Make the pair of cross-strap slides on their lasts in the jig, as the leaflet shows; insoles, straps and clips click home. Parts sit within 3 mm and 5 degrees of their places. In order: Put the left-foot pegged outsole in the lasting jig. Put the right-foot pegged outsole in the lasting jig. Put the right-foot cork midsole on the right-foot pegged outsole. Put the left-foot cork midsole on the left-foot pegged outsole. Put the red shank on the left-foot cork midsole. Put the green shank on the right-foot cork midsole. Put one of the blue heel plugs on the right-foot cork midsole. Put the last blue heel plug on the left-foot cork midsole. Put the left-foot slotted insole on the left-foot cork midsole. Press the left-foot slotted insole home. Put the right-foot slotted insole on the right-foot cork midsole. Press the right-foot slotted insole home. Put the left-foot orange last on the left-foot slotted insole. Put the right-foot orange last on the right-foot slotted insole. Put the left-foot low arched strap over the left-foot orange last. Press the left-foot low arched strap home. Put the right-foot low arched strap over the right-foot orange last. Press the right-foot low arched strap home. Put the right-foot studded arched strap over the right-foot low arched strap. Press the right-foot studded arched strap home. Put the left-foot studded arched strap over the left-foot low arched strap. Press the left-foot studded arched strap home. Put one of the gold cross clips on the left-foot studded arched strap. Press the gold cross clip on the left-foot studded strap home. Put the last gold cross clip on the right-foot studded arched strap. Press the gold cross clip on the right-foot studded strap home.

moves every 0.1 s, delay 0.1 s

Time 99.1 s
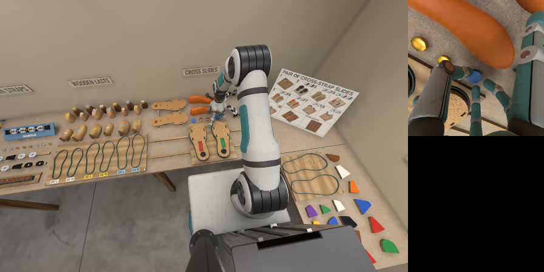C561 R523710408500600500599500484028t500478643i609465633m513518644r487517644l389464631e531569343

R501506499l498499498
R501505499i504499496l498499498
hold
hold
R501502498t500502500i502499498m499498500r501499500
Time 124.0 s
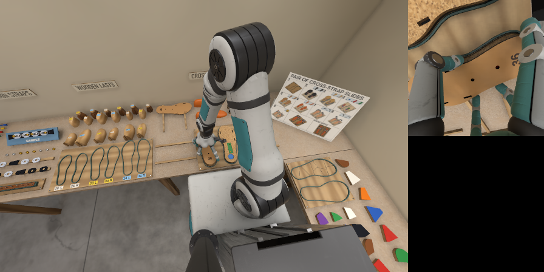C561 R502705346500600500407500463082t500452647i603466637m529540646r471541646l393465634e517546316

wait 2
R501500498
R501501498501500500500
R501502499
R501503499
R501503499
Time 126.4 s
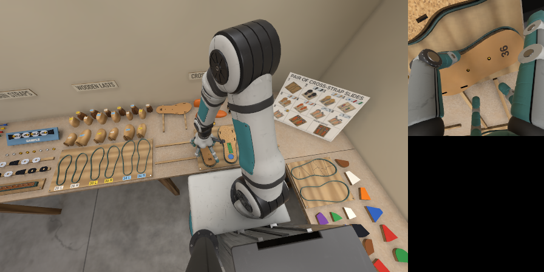C561 R498701342501600501407501464097t500443647i610464631m533546646r467546647l390464632e516543311

R485507485
R493509491i501500499
R498509497i502499498
R501508499l499500499
R501509499
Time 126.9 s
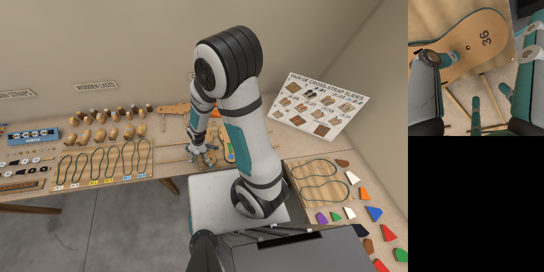C561 R491705336500600500407500464097t500443646i611464631m533546646r467546647l389464631e510545311

R501510499
R500509499
Rl497499497
Rt500498502
R501509501t500499502
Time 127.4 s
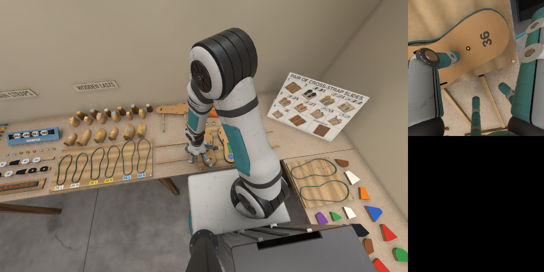C561 R491706336503600501408503462098t500443645i613463629m533546646r467546647l389464631e508546312

hold
R502508501t500498502m501502500r499502500
R503503502t500495502m504505500r497504500
R503496502t500491502m505507500r495507500
R502485502499503503500t500485501m507509500r494509500
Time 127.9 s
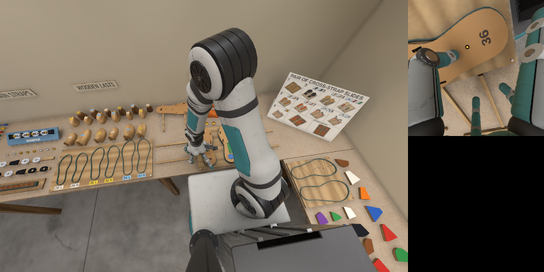C561 R491706336503600501408503462101t500441647i613463629m534547647r466547647l388464630e508546311

R500475501499504503500t500487499m507509500r493510500
R495478508499510502500t500490499m507510500r493510500
R490487516499519501500t500495499m505507500
R482495529500531501500
R476498539500542501500
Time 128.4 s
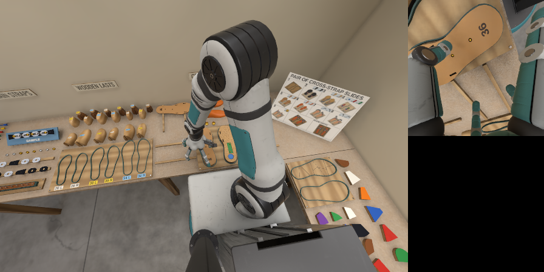C561 R489697340500600500402500479135t500424647i613463629m544561647r456561647l388464630e513541307

R473499545500548500500r499501500
R471499547500551500500
R470499548500552500500
R470499548500552500500
R469499549501549500500
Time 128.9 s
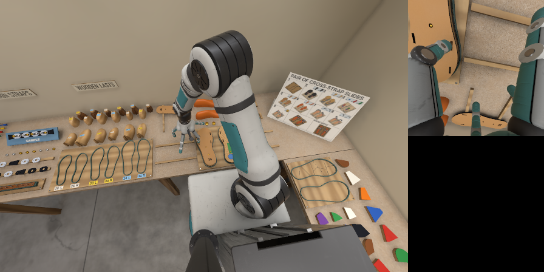C561 R474697364500600499423501564137t500423647i613463629m545562647r455562647l388464630e507550317

R469499550501544500500
R469499550501534501500
R468499551501523501500
R469499550501512500500
R470499549
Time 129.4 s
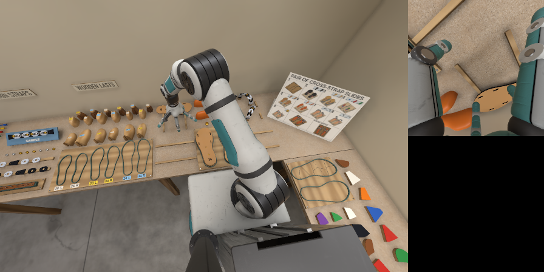C561 R456697392500600499485501599137t500423647i613463629m545562647r455562647l388464630e500567329

R473499544501500501500
R476500538
R480504532
R485512525
R490516517
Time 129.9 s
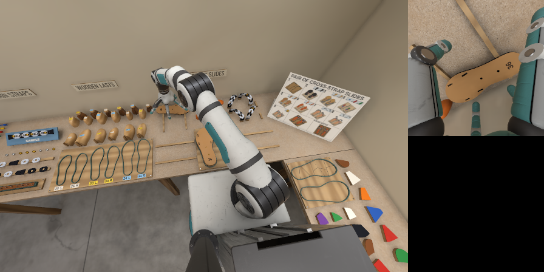C561 R442698415500600499489501599137t500423647i613463629m545562647r455562647l388464630e494591339

R495514508
R499508502
hold
hold
R501501499
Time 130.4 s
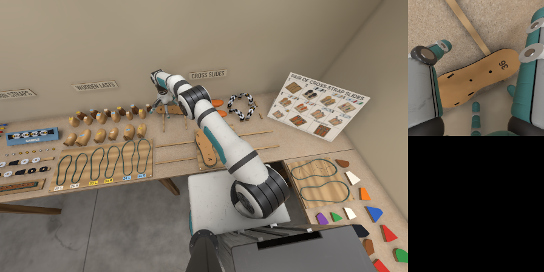C561 R439704420500600500488500599137t500423647i613463629m545562647r455562647l388464630e492604341

R501504499
R501507499
R501509499
R501508498
R501505498
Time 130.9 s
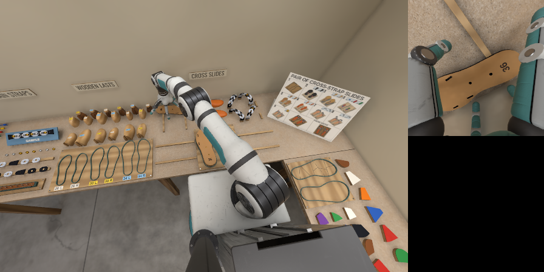C561 R439708420500600500488500599137t500423647i613463629m545562647r455562647l388464630e492607341

R502502496
R503500493
R502498490
R503498486
R503499488
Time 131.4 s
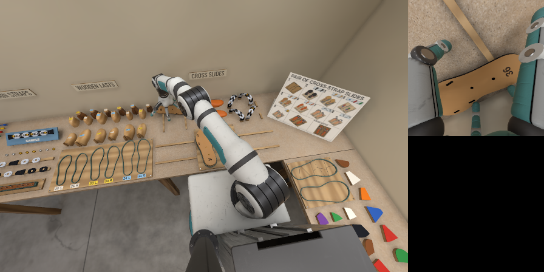C561 R439709417500600500488500599138t500423647i613463629m545562647r455563647l388464630e492604340

R502499491
R501497495r500498500
R502494499
R505494505500498500500
R509495511500496500500
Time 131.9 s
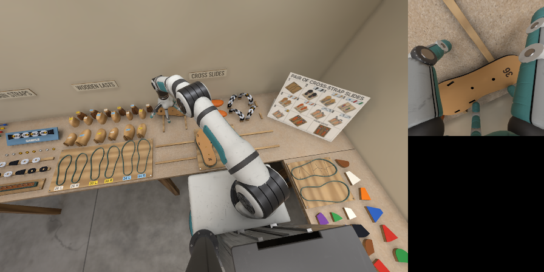C561 R440709414500600500488500599138t500423647i613463629m545563647r455562647l388464630e492598339

R511497513500495500500
R510498513500496500500
R506499507500497500500
hold
R501498499
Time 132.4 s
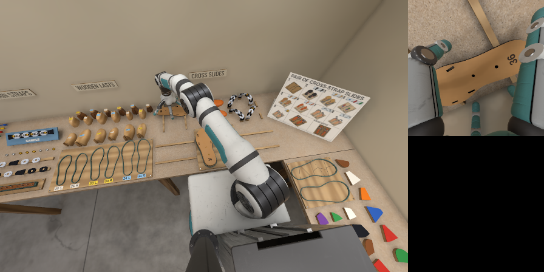C561 R444708420500600500481500598138t500423647i613463629m545563647r455562647l388464630e494602342

hold
R502499499t500502500m499499500r501499500l499500499
R502501501t500505500m497496500r503496500
R502503502
R502506501m497496500r503496500
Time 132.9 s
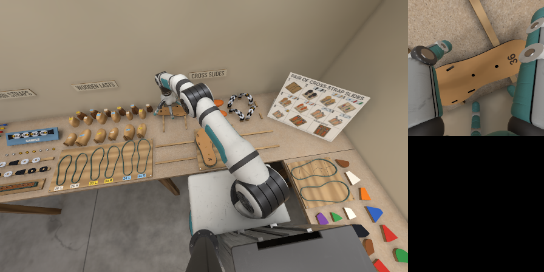C561 R444708421500600500481500598135t500425647i613463629m544561647r455561647l388464631e494603342

R501507500t500502500m497496500r503496500
R501506499m497496500r503496500
R501505498t500502500m497496500r503496500
Rt500503500m497496500r503496500
R501499499t500504500m497496500r503496500
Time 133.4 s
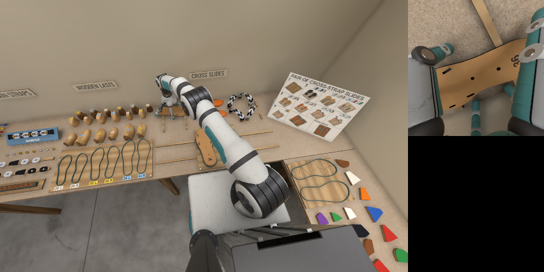C561 R444712421500600500481500598122t500429647i613463629m540555647r460555647l389464631e494606342

Rt500504500m497496500r503496500
Rt500504500m497496500r503496500
Rt500504500m497496500r503496500
Rt500504500m497496500r503496500
Rt500504500m497496500r503496500
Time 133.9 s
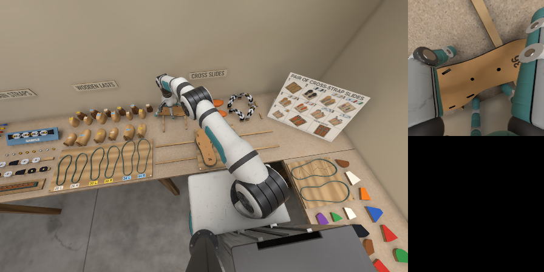C561 R444712421500600500481500598109t500435647i613463629m536550646r464549647l389464631e494607342

Rt500504500m497496500r503496500
Rt500503500m497496500r503496500
Rt500504500m497496500r503496500
Rt500505500m497496500r503496500
Rt500505500m497496500r503496500
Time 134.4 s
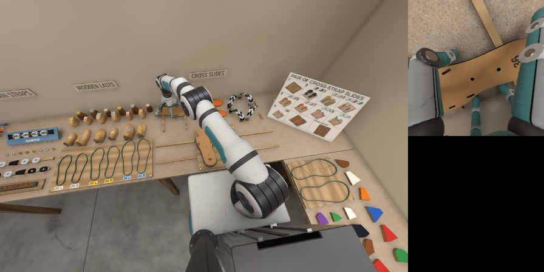C561 R444712421500600500481500598096t500440646i613463629m532544647r468543647l389464631e494607342

Rt500505500m497496500r503496500
Rt500505500m497496500r503496500
Rt500505500m497496500r503496500
Rt500500501m500499500r500500499
Rt500503499i499501501m499498499r501498499l499499499
Rt500505499i496501504m498497499r502497499l502500502
R501498499i494502505r502496500l504501503
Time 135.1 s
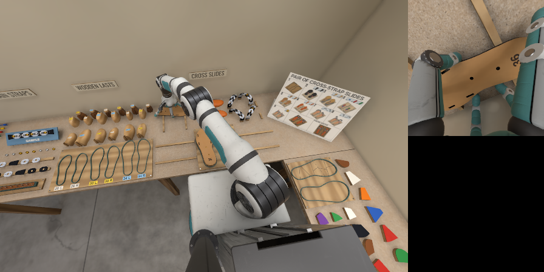C561 R444712421500600500481500598085t500446647i613463629m528540647r472540646l389464631e494607342

R502493499i494502505m499497500l505502504
R504485497t500503500i495502504r501497500
R511473492501497501500i495502504m500497500r500498500l505502503
R519464486500494500500l505501503
R528463479500491500500l503501502
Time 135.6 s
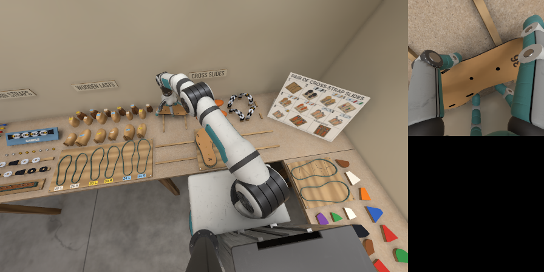C561 R446706419500600500479500598083t500447647i605466636m528539646r473539647l395466635e495598341

R535469474500488500500m500498500
R542479469499485499500r499498500l499500500
R546490466499482499500
R548496464499478499500i501500499
R548498464500475499500
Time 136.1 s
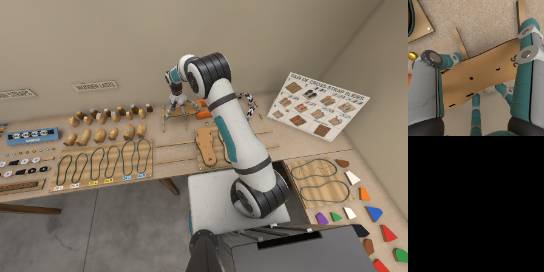C561 R465693405500600501455499589083t500447647i603467638m528539647r472539647l397467637e505568333

R548499464500474499500
R548499464499473499500
R548499465499472499500
R548500465499472500500
R548499464499472500500
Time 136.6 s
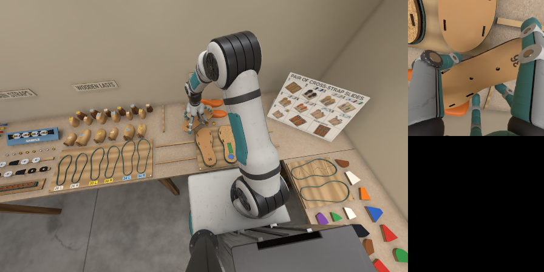C561 R491693386500600501418500557083t500447647i604467637m528539647r472539647l397467637e517552324

R548499464500473499500
R547499465500474499500
R547500465499476499500
R547505465499479499500
R546512466500482499500
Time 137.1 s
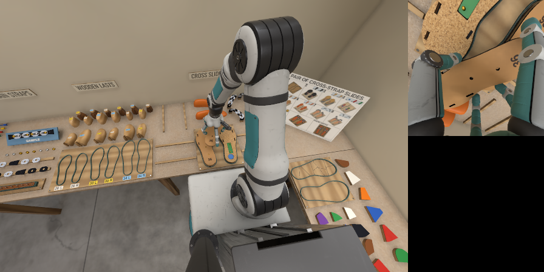C561 R516693367500600500401500510083t500447647i604467637m528539647r472539647l397467637e529543316

R540519470500486499500
R533523476500489499500m501497500l499500499
R523520483500492500500
R514513489500496500500
R507505494500498499500
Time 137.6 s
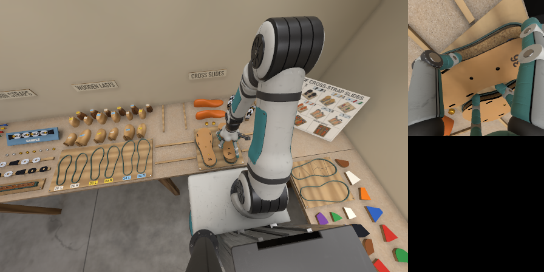C561 R535703352500600500401500485083t500447647i604467637m528539647r472539647l396467637e537544319

hold
hold
hold
hold
hold
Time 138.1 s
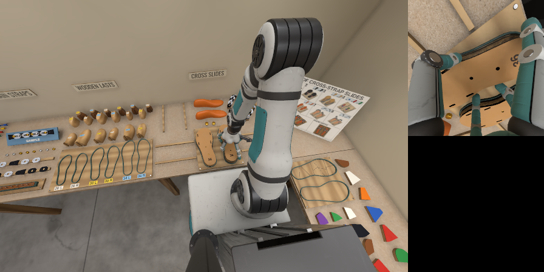C561 R537705351501600500401501483083t500447647i604467637m528539647r472539647l396466636e538545320

R501502499502500501500
R502504499503501501500
R502504498
R501503499
R500501499
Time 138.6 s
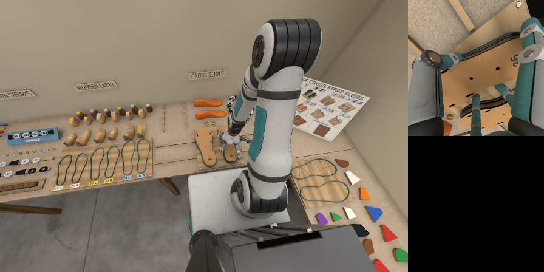C561 R537706351500600503401501484083t500447647i604467637m528539647r472539647l396467636e538545321

hold
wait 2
R501500499t500502500m500499500r499499500
R501501499t500499500m500499500r500499500
Rm500501500r500501500
Rt500499500m501501500r499501500
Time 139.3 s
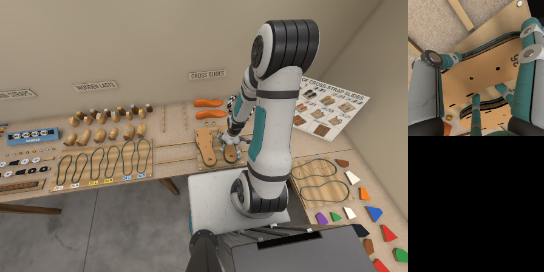C561 R537707351500600503401501484084t500446647i604467637m528539647r472539647l396467636e538546322

Rt500499500
R501498499t500499500m502501500r498501500
R501493499t500495500m504504500r496504500
R502488498t500494500i505498496m506508500r493508500l496498497
R505486498t500496500i507497495r495507500l494498495
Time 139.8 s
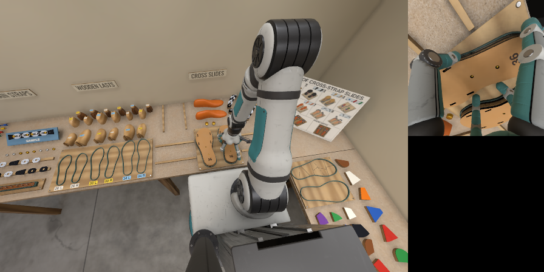C561 R537705351500600503401501484091t500443647i604467637m531542647r470542647l396466636e538545321

R509487498t500499500i507497494l493498494
R519492496499500501500t500501500i505498496l495498496
R528499493498500501500i503499497l497499497
R528505493498500500500
R522508494
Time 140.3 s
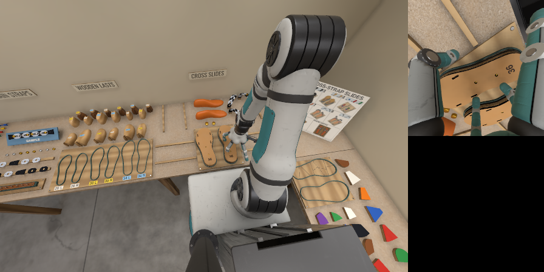C561 R546702349499600501401500484102t500441647i612464630m535548647r466547647l388464630e543542316

R513508497l498499498
R505509498l498499498
R501509499
R501510499l496499496
R501511499l496499496
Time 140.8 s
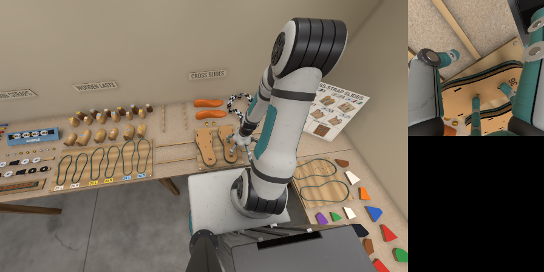C561 R551705348498600500401499484102t500441647i612463629m535548646r466547646l391464633e548545320

R501511499m499500501
R502510499500499497500
R501510499m498501502r499500502
Rr498500502
Rm497500503
R500509499r498499503
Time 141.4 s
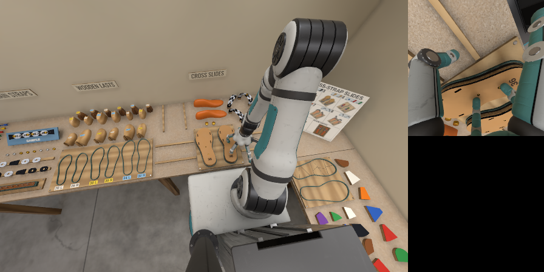C561 R551706348497600500401497485103t500441647i612463629m536548645r466549645l391465632e549545321

R500505499
R500501500
R499498499
R496495499r498500501
R488495497m499501500r499500500
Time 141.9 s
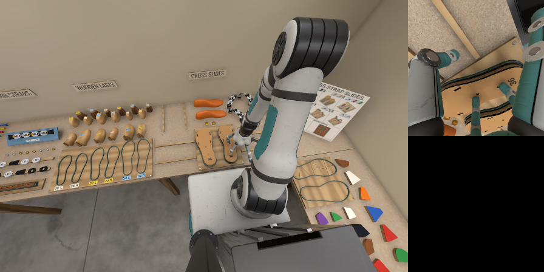C561 R550704347498600500401498483102t500441647i612463629m534548648r465547648l391465632e548544319

R481496495m501500499r501500499
R476499493
R476501494
R483503496
R491506497r500500499
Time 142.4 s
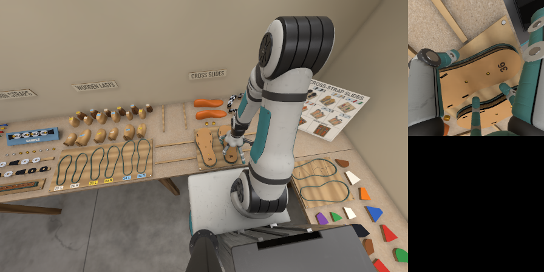C561 R539704345500600500401500483101t500441647i612463629m534548647r465547647l391465632e540543318

R496508498
R500508499
R503505499
R505501500
R505499500
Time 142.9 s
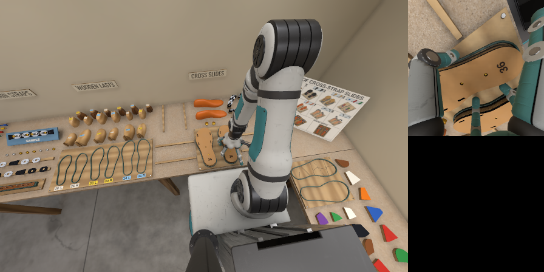C561 R538708345500600500401500483101t500441647i612463629m534548647r465547646l391465632e539546322

R504499499
hold
Rm501499499
R500495499m501498499
R498490499
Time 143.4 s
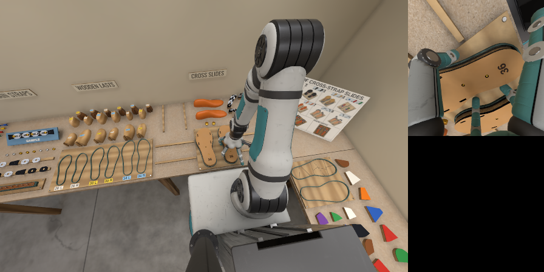C561 R539707345500600500401500484102t500441647i612463629m534549647r465547646l391465632e540546322

R499486499
R501485499
R502490499m500501500
hold
hold
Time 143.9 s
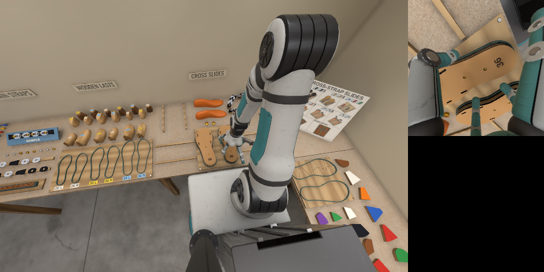C561 R539701345500600500401500483101t500441647i612463629m535547646r465547646l391465632e540541315

hold
hold
hold
R500500500
hold
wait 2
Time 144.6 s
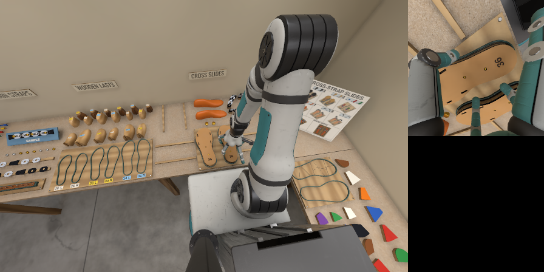C561 R539702345500600500401500483102t500441647i612463629m535548646r465547646l391465632e539541316

R499494503500503500500t500503499m497497500r502497500
R496487510500506500500t500507499m495494500r504494500
R491478521500511500500t500510500m494492500r506492500
R487473531500517500500t500511500m493491500r507491500
R482477542500525500500t500505500m497496500r503496500l497499497
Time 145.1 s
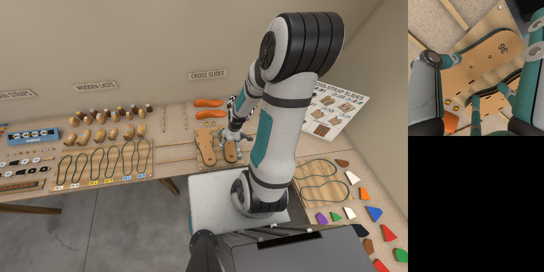C561 R536695352500600500400500496087t500449646i612463629m530542646r470541646l391465632e538539312

R479486550500531501500t500519495i496501503m489485496r511485496l499500499
R477494554500535501500t500501500i501500500m500499500r501499500l496499497
R476498555500538500500t500503500i501500500m498497500r502497500
R476499554500539500500t500494503m503504502r497504502
R477500554501539500500l498499498
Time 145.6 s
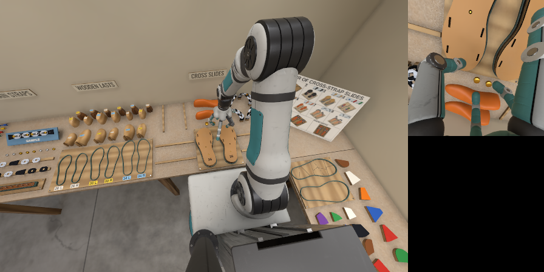C561 R523690380500600499417501556068t500458646i613463629m525534646r475534646l389464630e533544319

R477502553501536500500t500498501
R478505551501532501500i501499499
R481512544501527501500
R485518535501521501500
R491517523501513500500i501500499
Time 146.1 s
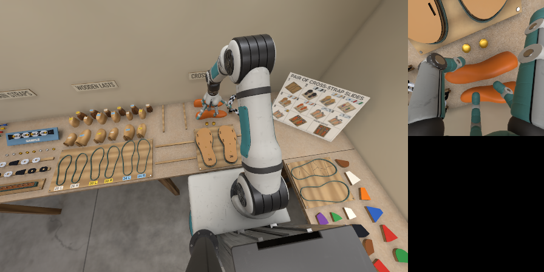C561 R512694408500600499464501593072t500456647i612463630m526536646r474535647l387463629e527559334

R496511512501507500500
R499504505
hold
R501499499
hold
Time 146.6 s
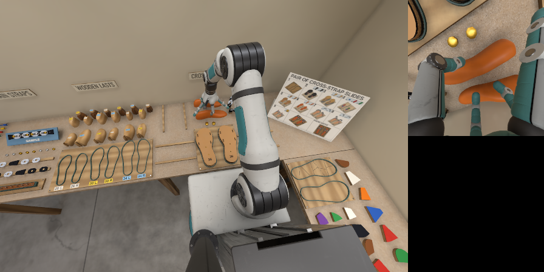C561 R509698413500600500474500596072t500456647i613463629m526536646r474535647l387463629e525566339

Rt500503500m499499500r501498500
R501502499t500506500m497496500r503496500
R501505499
R501510499t500506500m497496500r503496500
R501515499t500506500m497496500r503496500
R501517499t500506500m497496500r503496500
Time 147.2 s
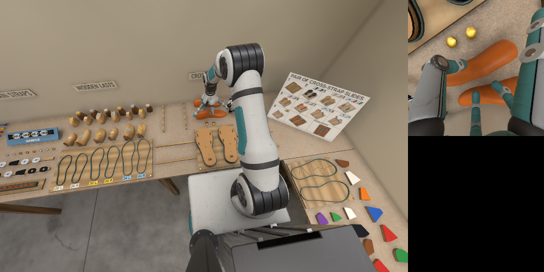C561 R509701413500600500473500596062t500462647i613463629m523532646r477532647l387463629e525568340

R501516499t500506500m497496500r503496500
R501511499t500506500m497496500r503496500
R501507499t500506500m497496500r503496500
Rt500506500m497496500r503496500
Rt500501500m497496500r503496500
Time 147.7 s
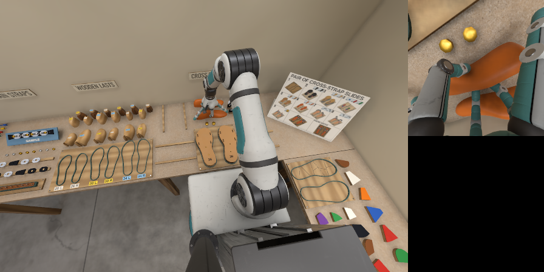C561 R509709413500600500473500596046t500471647i613463629m519526646r481526647l387463629e524572343

Rm497496500r500500499
Rm497496500r500500499
Rt500500499m499498500
Rt500509497i499500501m498496498r504494498l501500501
Rt500515494i496501504m495492496r508489496l504501504
Rt500519491i493502506m492489493r510486494l506502506
Ri493502506m492488494r508487494l507502506
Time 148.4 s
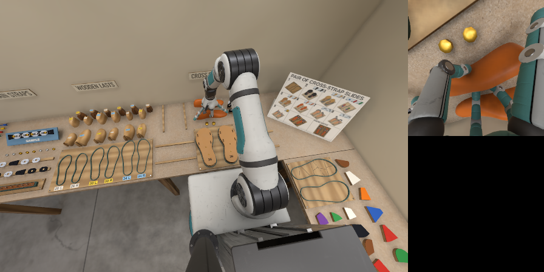C561 R509709413500600500473500596040t500473647i612463630m516522647r483524646l388463630e524572343

Ri494502505m493488494l507503506
Ri494502505r506486494l506502505
Ri494502505m495489495l504501503
R501498499
R501493499
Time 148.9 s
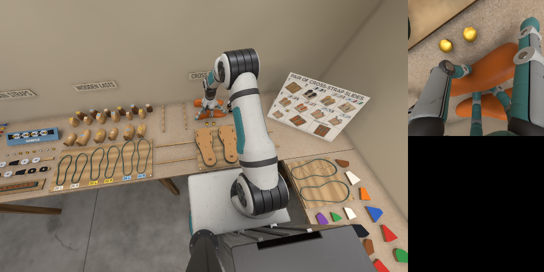C561 R509709413500600500473500596038t500474646i603466638m514522646r485524646l398467639e524572343

R501486498500499500500
R501475490500494500500
R500467480500489500500m496488495r505486494l501501501
R498468468500481501500
R496477456500473500500
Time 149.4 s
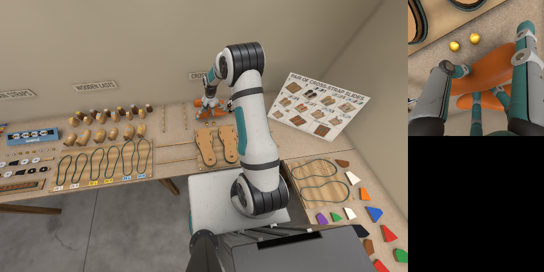C561 R509700408500600501465500594037t500474646i600467640m514522646r485524646l400467640e525564337

R495488446500465500500m496487494r504485493
R495495441499459500500
R496499439499457500500
R496499439499456500500
R495498439499457500500
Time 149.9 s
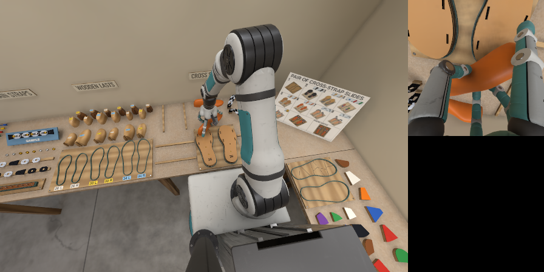C561 R506694380500600501414499551037t500474647i600467640m514521646r485523646l400468640e524548322

R495499441500460500500
R497503448500466501500t500517492m497487494r504484493
R498506457499473501500
R499508471499482500500
R499508483499489500500
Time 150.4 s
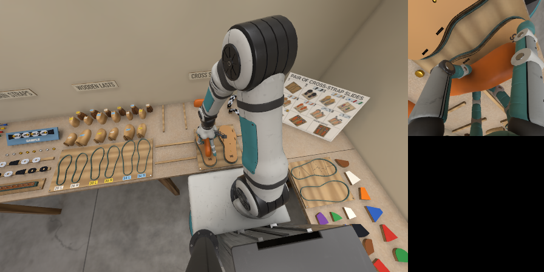C561 R503696351499600500401499484037t500473647i600467640m514521646r485523646l400468640e522541311

R500504492t500517492m498487495r503484494
R501500497500499500500
hold
hold
R500499499500499500500
